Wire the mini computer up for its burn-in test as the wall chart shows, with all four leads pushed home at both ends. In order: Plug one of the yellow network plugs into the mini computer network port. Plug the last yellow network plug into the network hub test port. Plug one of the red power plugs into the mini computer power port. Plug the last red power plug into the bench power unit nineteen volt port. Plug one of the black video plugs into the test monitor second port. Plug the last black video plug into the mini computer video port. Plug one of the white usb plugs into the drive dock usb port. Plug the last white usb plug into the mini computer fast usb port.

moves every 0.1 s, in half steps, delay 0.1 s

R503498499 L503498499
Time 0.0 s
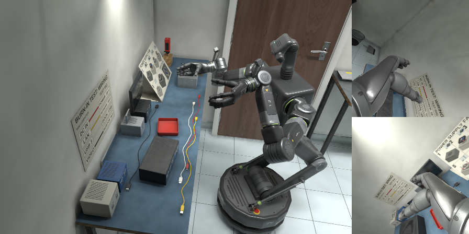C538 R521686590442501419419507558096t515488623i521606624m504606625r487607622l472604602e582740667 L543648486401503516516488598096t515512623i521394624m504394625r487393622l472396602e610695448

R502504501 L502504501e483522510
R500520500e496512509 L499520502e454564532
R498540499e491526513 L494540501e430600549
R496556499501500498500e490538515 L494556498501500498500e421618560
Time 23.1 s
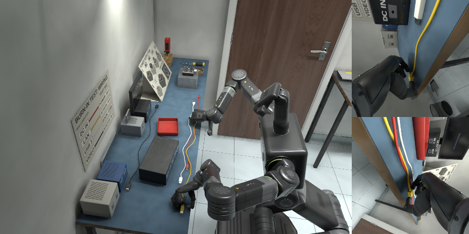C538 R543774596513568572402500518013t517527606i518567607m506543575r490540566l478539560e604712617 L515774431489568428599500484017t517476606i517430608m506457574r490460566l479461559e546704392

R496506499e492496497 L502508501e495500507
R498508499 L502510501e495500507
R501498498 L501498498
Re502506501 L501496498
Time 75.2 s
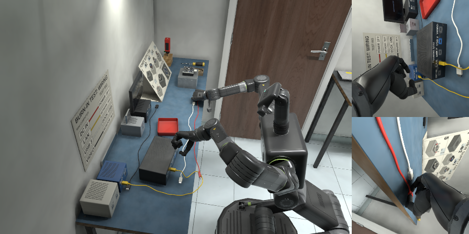C538 R548775653513568572402500518001t518535606i518558608m507544569r490540561l479540555e642723622 L507727475446574459560499420012t518472606i517434608m506456574r490460566l478461559e562669400

R503470499500498500500 L506494502500486500500
R497452498t502517490i504483489m500500497r500501497l500501498 L511508505499476502500
R484442491500496500500t501513493i503487492m500500497l500501498 L516522509499468502500
R469438486501494498500t500509495i502490494m500500497l500501498 L517528511498464503500
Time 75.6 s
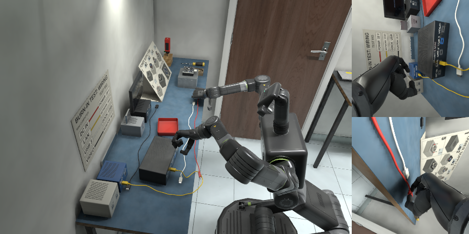C538 R548772654512568572401500517001t518535606i518557608m507544567r490540559l479540553e643723622 L508726475449574456564499423015t517474606i517432608m506456574r490460566l478461559e561667404

R458440483501492498500m500501498r499501499 L517530511496462502500e487484586
R454442483500492500500l500501499 L518530510496460502500e489488587
R454442483500492500500 L519530511496460502500
R455442481502492501500r500502499e461472500 L519532511497460501500e475516575
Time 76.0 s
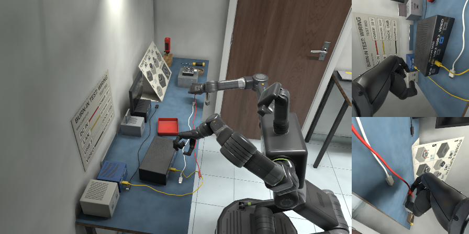C538 R540759651509568573401500512001t518534606i518557608m507544563r490541556l478542551e638720623 L512732478462572442583499445015t517474606i517432608m506456574r490460566l478461559e559664419

R455442481502492501500 L518532510497462501500e469530566
R455440481502492501500 L518532510498462503500e472532566
R455446481500490500500 L518532510498462503500e481528570
R456444482500490500500 L517528511496462502500
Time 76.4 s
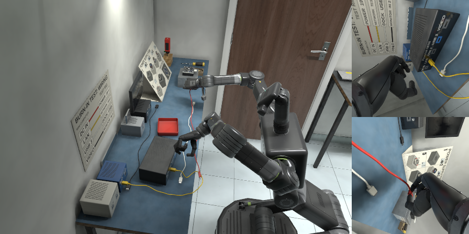C538 R530748648505568573400500506001t518534606i518557608m507545563r490543555l478542551e630715623 L516739480479570432595499469015t517474606i517432608m506456574r490460566l478461559e554669433

R460448485500492500500 L514526507497464501500
R466456486500494500500 L513522506497470501500
R475466488500496500500 L511518502499478502500
R482474490500496500500 L508512503499484502500
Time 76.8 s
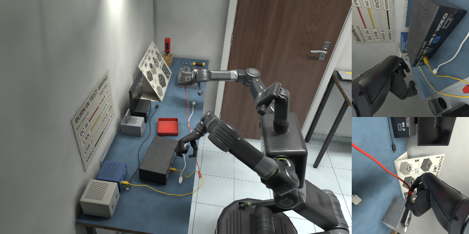C538 R522739645501568573400501501001t518534606i518557608m507545563r490543555l478542551e623710622 L519744481495569428600500493015t517474606i517432608m506456574r490460566l478461559e551673444

R492486494
R498492496
L502498497
hold
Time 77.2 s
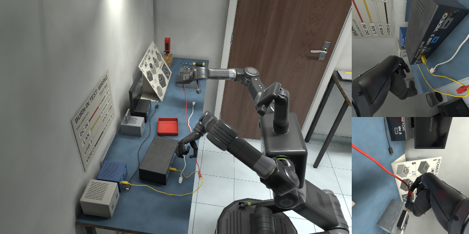C538 R519736644500568573400501499001t517534606i518557608m507545563r490543555l478542551e620709621 L520746482500568427600500500015t517474606i517432608m506456574r490460566l478461559e551675447

hold
B500497500
B499489500
B498477500
B496466500
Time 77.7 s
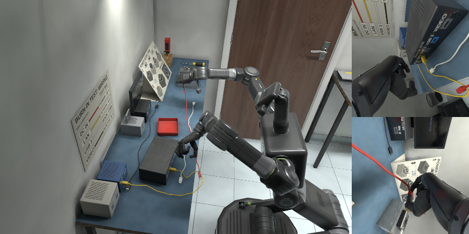C538 R519735645500568574400501499001t518534606i518557608m507545563r490543555l478542551e621709623 L520746483500569427600500500015t517474606i517432608m506456574r490460566l478461559e551675449

B495456500
B494449500
B494445500
B494445499
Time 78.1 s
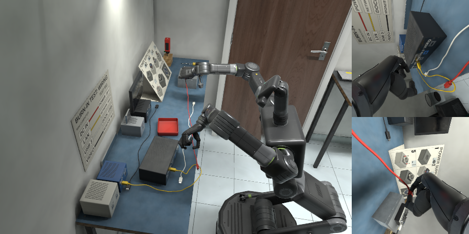C538 R524736663500568573400501499001t518534606i518557608m507545563r490543555l478542551e626709640 L525746501500568427600500500015t517474606i517432608m506456574r490460566l478461559e556675466

B495447499
B495452500
B496460500
B497471500
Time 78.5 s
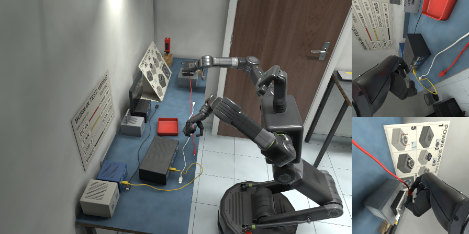C538 R530736685500568573400501499001t517534606i518557608m507545563r490543555l478542551e631709662 L531746523500568427600500500015t517474606i517432608m506456574r490460566l478461559e562675488

B498483500
hold
hold
hold
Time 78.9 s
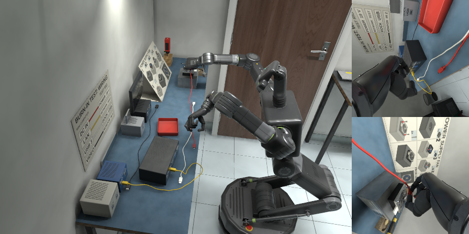C538 R532736694500568573400501499001t517534606i518557608m507545563r490543555l478542551e633709670 L533746531500568427600500500015t517474606i517432608m506456574r490460566l478461559e564675496

hold
hold
hold
hold
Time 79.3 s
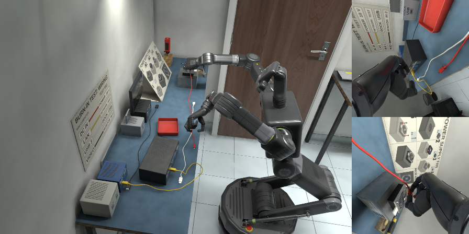C538 R532736693500568573400501499001t517534606i518557608m507545563r490543555l478542551e633709670 L533746531500568427600500500015t517474606i517432608m506456574r490460566l478461559e564675496

hold
hold
hold
hold
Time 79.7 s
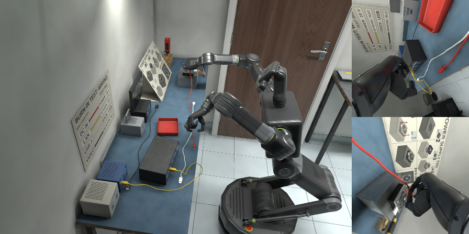C538 R532736693500568573400501499001t517534606i518557608m507545563r490543555l478542551e633709670 L533746531500568427600500500015t517474606i517432608m506456574r490460566l478461559e564675496

L503518502500502500500e485524504
L504540505e471548507
L504562508500504500500e461568507
L505566511500504500500e464570510
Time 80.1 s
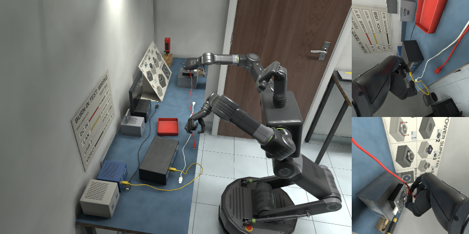C538 R532736693500568573400501499001t517534606i518557608m507545563r490543555l478542551e633709670 L533752532499568427600500499015t517474606i517432608m506456574r490460566l478461559e561679496

L506556509500504500500e472562510
L507542505500504500500e477554501
L503522502
hold
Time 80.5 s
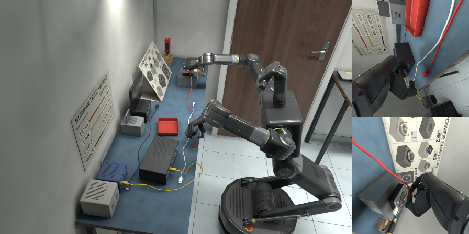C538 R532736693500568573400501499001t517534606i518557608m507545563r490543555l478542551e633709670 L534762534497568427600500496015t517474606i517432608m506456574r490460566l478461559e555692498

L501498498
hold
hold
L502508497
L502520497
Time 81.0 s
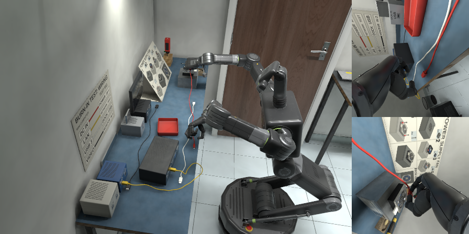C538 R532736693500568573400501499001t517534606i518557608m507545563r490543555l478542551e634709670 L534763534497568427600500496015t517474606i517432608m506456574r490460566l478461559e555693498

L502536497500502500500e489534505
L501542498500504500500e488540504
L501542498e487544501
L503534499502502501500e490538500
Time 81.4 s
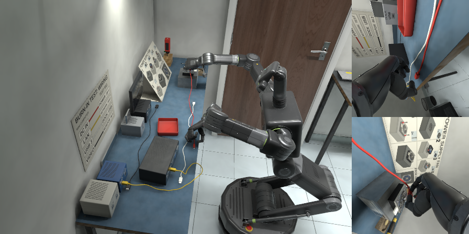C538 R532736693500568573400501499001t517534606i518557608m507545563r490543555l478542551e633709670 L534770534496568427600500494015t517474606i517432608m506456574r490460566l478461559e553698498

L504526498502502501500e493528503
L504518498
L501508498
hold
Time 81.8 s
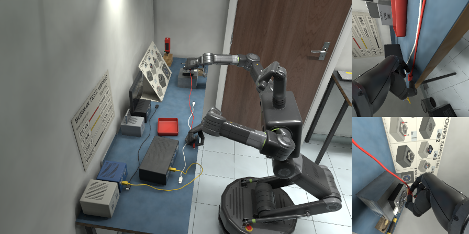C538 R532736693500568573400501499001t517534606i518557608m507545563r490543555l478542551e633709670 L534775534495568427600500493015t517474606i517432608m506456574r490460566l478461559e551704498

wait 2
Lt501497500i500503500
Lt501495500i501505500
hold
Li501505500
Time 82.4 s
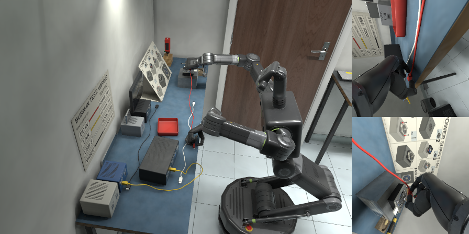C538 R532736693500568573400501499001t517534606i518557608m507545563r490543555l478542551e633709670 L534775534495568427600500493012t517472606i517434608m506456574r490460566l478461559e551704498

Lt500498500i500505500
Li500505500
Lt500498500i500505500
Lt500497500i500505500
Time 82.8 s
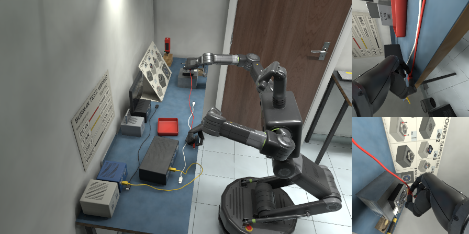C538 R532736693500568573400501499001t517534606i518557608m507545563r490543555l478542551e633709670 L534775534495568427600500493006t517469606i518439608m506456574r490460566l478461559e551704498

Lt500497500i500505500
Lt500497500i500505500
Lt501498499i501504498
Lt502489494i503511493m500500498r500500498l501499498
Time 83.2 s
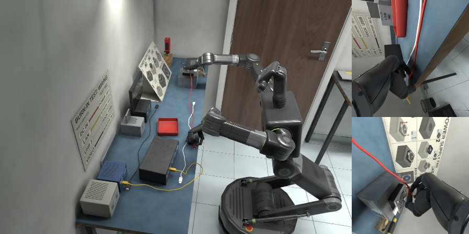C538 R532736693500568573400501499001t517534606i518557608m507545563r490543555l478542551e633709670 L534775534495568427600501493002t517466607i518442609m506456574r490460566l478461559e551704498

Lt502482488i504518487m500500497r500500497
Lt502480487i503519486m500500497l501499497
Lt502480488i502521486m500500497r500500497
Lm500500497r500500497l500500498
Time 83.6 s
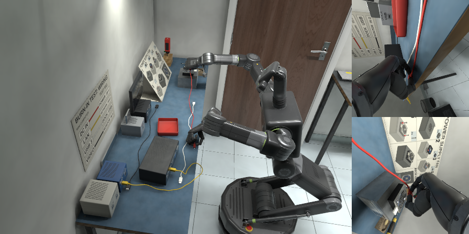C538 R532736693500568573400501499001t517534606i518557608m507545563r490543555l478542551e633709670 L534775534495568427600501493001t517465606i519443608m506456571r490460563l479460557e551704498

Lm500500497l500500498
Lm500500497r500500497l500500498
hold
Lm500500497r500499497l500499498
hold
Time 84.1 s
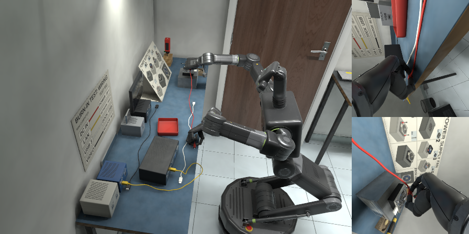C538 R532736693500568573400501499001t517534606i518557608m507545563r490543555l478542551e633709670 L534775534495568427600500493000t517465606i519443608m507456566r490459558l479460553e551704498

R502494494 L502498497
R502490489500498500500 L503490495500502500500t504479487m500499498r500499499l500499498
R502490472500492500500 L503474495500506500500e507472497
R503494446500488500500 L502452497500510500500t503483490i503517488m500499498r499499499e516444499
R505500419500484500500 L501434498500514500500t503487493i503513491m500499498r499499498l500499499e518434491
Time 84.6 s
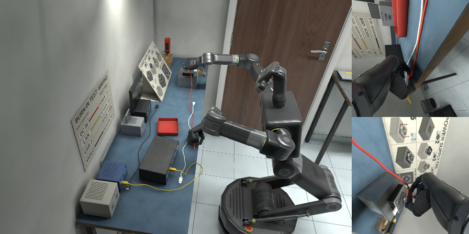C538 R532735691499568573400501497001t517534606i518557608m507545563r490543555l478542551e634709670 L534773534494568427600500492001t517465606i519443609m507455563r490458557l478458551e552702498

R507506398500480500500 L501420496500518500500t502491495i501510493e517436475
R503506389498476499500 L495418489501522498500r500499499e517440461
R503506386498476499500t500509496i502489493 L486430481501526498500m500500501r500499500
R504510384498476499500 L479448474501530498500
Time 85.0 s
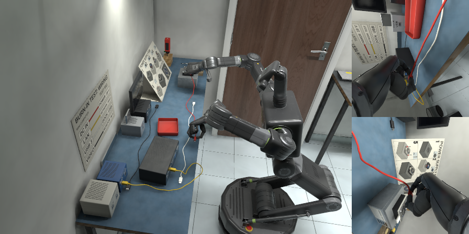C538 R532736673489568572401501484001t517534606i518557608m507545563r490543555l478542551e634708670 L534759533485569429598500480002t518466606i518443608m507454561r490457555l478457550e555688493

R504506384498476499500t501510495i503488492 L473462469500532500500
R505506387498478499500t501509496i502489493 L469474467500532500500
R504508384498476499500e466484489 L466482465500532500500
R505508387498476499500e466476486 L465490462501530498500
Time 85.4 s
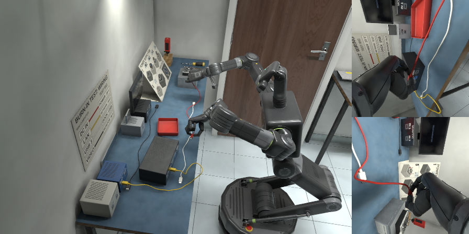C538 R533738650477569569405501468001t517534606i518557608m507545563r490543555l478542551e630708669 L528751528471569433591499459002t518466606i518443608m507454562r490457555l478457550e557682479

R505506387500476500500 L464494461501530498500t501489494i502511493l501501501e505514411
R505506387500476500500 L463496458501532498500t501490495i502510494e509520409
R504506384497476501500 L462494460502532501500e516514409
R505508387497476501500 L465496459502532501500t502488493i503512492
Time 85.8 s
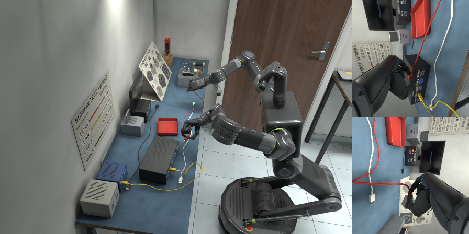C538 R533740627466569565412501453001t517534606i518557608m507545563r490543555l478542551e622702666 L520750521458569441580499441002t518466606i518443608m507454562r490457555l478458551e559684461

R503508389498478499500 L465494462502530501500t502486492i503514491
R503506389498478499500 L464494461500530500500t501488493i502512492
R505508387498476499500 L462496460501530498500t501486492i503514491
R505506387500476500500 L461496459501532498500t501488494i500512492
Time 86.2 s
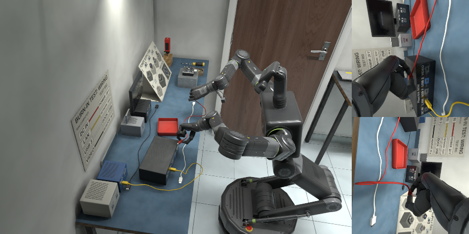C538 R533742604457570558420501439001t517534606i518557608m507545563r490543555l478542551e610699660 L512749514446569452566499425002t518465606i521444608m507454562r490457556l478458551e563687445

R505508387500476500500e432480447 L462496460503532499500t502486493i497513491
R503506389500476500500e435482443 L464496461503532499500t503484491i502516489e536520440
R503508389498476499500e437486440 L464496461501532498500t503481489i504517488e536514447
R503508389497476501500e437492435 L462494460500530500500t503480487i504519486e532514457
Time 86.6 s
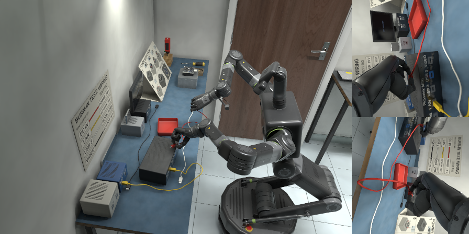C538 R533744581448570550432502427001t517534606i518557608m507545563r490543555l478542551e597695650 L503749507438570465548499412002t518466606i519443608m507454562r490457556l478458551e570692431

R502508390497476501500e441494433 L462496460500530500500t503479486i504520485e526522462
R502506390497476501500 L461494461500532500500e520528467
R504506391500476500500 L461494461501532498500e515526474
R505508390500476500500 L461496461501532498500e509530480
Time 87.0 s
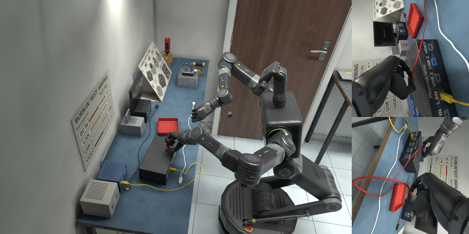C538 R533746559441570540444501417001t517534606i518557608m507545563r490543555l478542551e585693636 L495748499433571479528499404002t518466606i519443608m507454562r490457556l478458551e576696423

R505508390498476499500 L461494461502532501500
R503508389497476501500 L460492463502532501500
R503506393497476501500t502510495i503489492 L460494463500532500500
R504506399497476501500t502512494i503487491e470512426 L465494466500530500500
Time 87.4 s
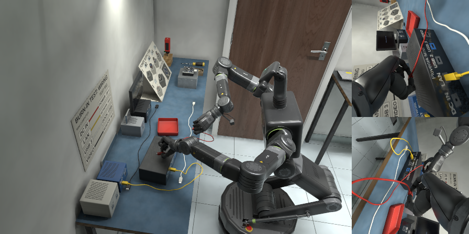C538 R533748536436571530458501409001t517534606i519557608m507545563r490543555l478542551e575694620 L487748492430571495507500400002t518466606i519443608m507454562r490457556l478458551e578702419

R503504410498480499500t502514493i500485490e478506437 L470496470500528500500
R502504429500484500500t503517491i498485489e484506445 L477494477499522502500
R502500448499488502500t503516492e489506459 L481492485501516503500t503482489i504517488
R503502468499492502500t503514493i503486490m500501499 L491496492500510500500t502487493i503513492m500500499r500500499l500499499
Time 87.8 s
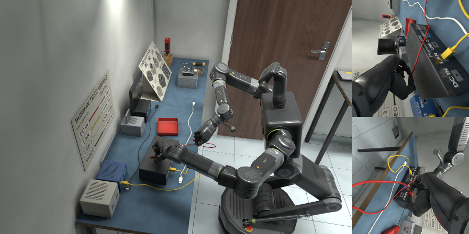C538 R533749517433571521471501404001t517534606i519557608m507545563r490543555l478542551e571695607 L480747485431572508489500401002t518466606i519443608m507454562r490457556l478458551e575709419

R502500487t502509495i502490493 L497498498500506500500t501490495i502510494
hold
Lm500500501l500501501
hold
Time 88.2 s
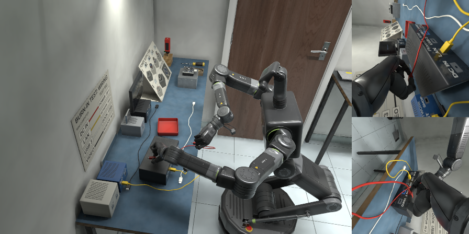C538 R533750512432571518475501403002t518534607i519557608m507546562r490543555l478542551e570696604 L478747484431571512484500401002t518466606i518443608m507454561r490457555l478457550e574711420

hold
hold
R502498504 L503496502
R504498505 L502496504
hold
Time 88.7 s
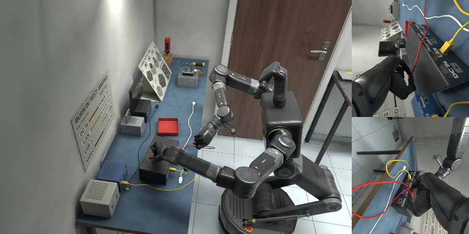C538 R533750512432571518475501403002t518534607i519557608m507546562r490543555l478542551e570696604 L478747484431571512484500401002t518466606i519443608m507454563r490457555l477458551e574711420

L502496504
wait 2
B501502500
B503511500
B507523500
